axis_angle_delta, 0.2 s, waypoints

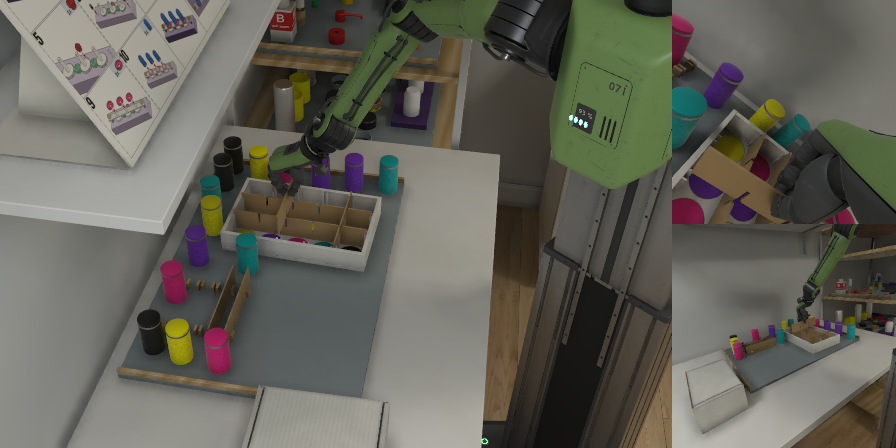R 133 -649 126, -12 -9 -99, 47 -88 2, 0, tips 14 40 124, 20 53 125, 4 55 125, -10 40 66. Base. Camera 1070 444 1293, -53 -53 -66, -71 70 0

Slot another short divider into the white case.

position: 0.1 0.0 -0.4; thumb: 0.1 0.8 -0.2; index: 0.0 -0.6 -0.3; middle: 0.0 -0.2 -0.1; ring: 0.0 0.0 0.0
base: 0.0 0.0 0.0
